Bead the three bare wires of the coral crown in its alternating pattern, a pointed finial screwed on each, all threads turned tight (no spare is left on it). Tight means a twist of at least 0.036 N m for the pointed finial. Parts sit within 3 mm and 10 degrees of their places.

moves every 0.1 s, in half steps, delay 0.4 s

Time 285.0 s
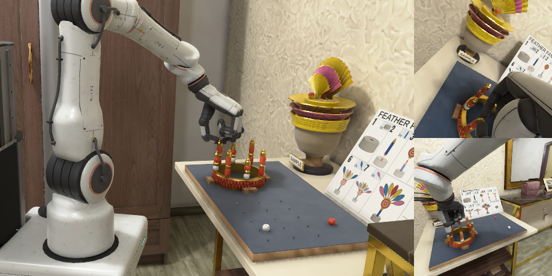C515 R520597593500600500600500510000t524550655i526580657m509561605r486557594l470556584e438501500

R500498497m500500495r500500496l501501496
Ri503488493m500500495r500500496l501501496
Rm500500495r500500496
Rm500500496r500501496l500501497
Ri501488493m500500496r500501496l500501497
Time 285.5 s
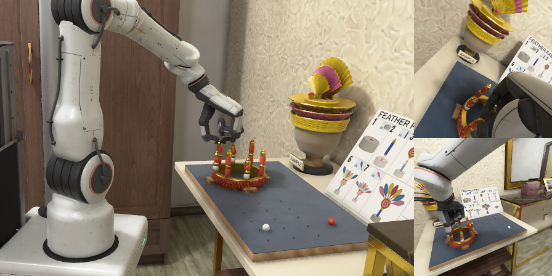C515 R520597593500600500600500510000t524550655i526579657m509561600r486557589l470556580e438501500

Rm500500496r500501496l500501497
R498498499501506498500m500500496r499501496l500501497
R500498497501520498500
R500498497502530501500t502513494m500502498r499502498l500501498
R500498497500534500500
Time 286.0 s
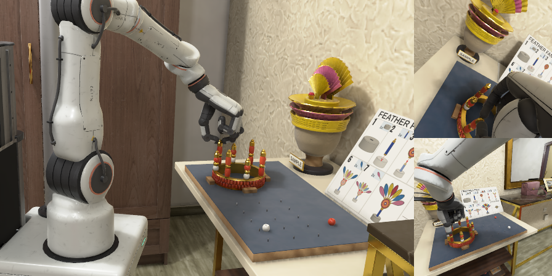C515 R520597593500600500600500510000t524550655i526579657m509561594r486558584l470558575e438501500

R500498497500534500500
R500498497499534502500m500501499r500502499
R500498497499534502500
R497498498500534500500
R497498498500534500500
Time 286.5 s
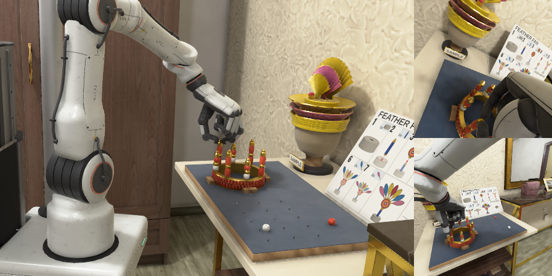C515 R520597593501600501599499487000t522550655i526579657m509563590r486560580l469559572e440502503

R498498499499534502500
R500498500499534502500
R498498499499534502500
R500498497499528502500
R501498498499516502500
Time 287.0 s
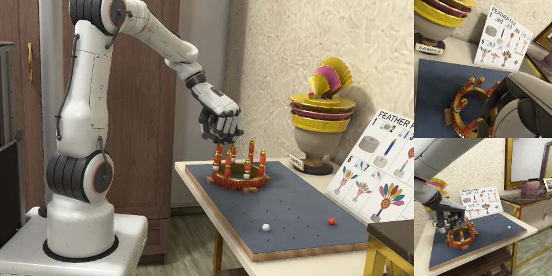C515 R519597593500600501590500456000t522551655i526579657m509564589r486561579l469559572e444503512

Rt506513494i502489494
hold
hold
hold
Rt503508497i501493497
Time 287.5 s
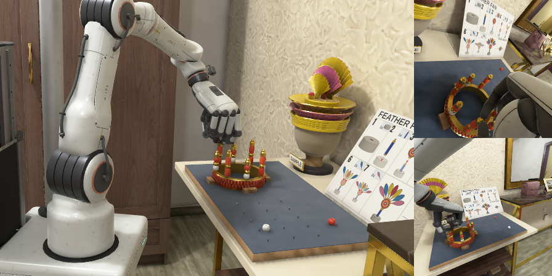C515 R519597593500600501577501437000t521551655i526579657m509564589r486561579l469559572e447505520

Rt500501499i500499499
Rt500499500i500501500
Rt500498500i500502500
Rt500497500i499503500
Rt501495500i499507500m500499504r500499502l500499502
Rt501498500m500498509r500495505l501496504
Rt502500500m500497511r500497508l500499506
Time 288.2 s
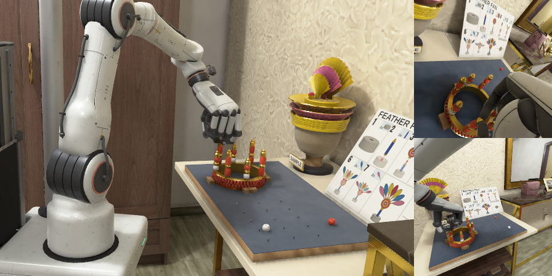C515 R519597593500600500578501437000t522550655i526579657m509564589r486561579l469559572e447505520

Rm499499510r500499505l501499504
Rm499500503r500500503l501499508
Rm500500503r500500503
Rm500500503l501499505
Rr500500503
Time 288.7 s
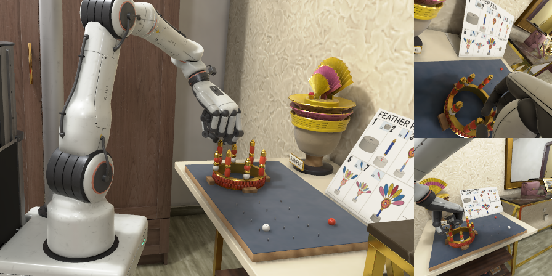C515 R519597593500600500577501437006t523546655i525586657m509561597r486557584l469556576e447505520

Rm500501502r500500503
Rm500501502r500500503
R498494499t501496500i500504500r500500503
R498482499t500490500i499509500
R498468496498498499500t499485501i498514500
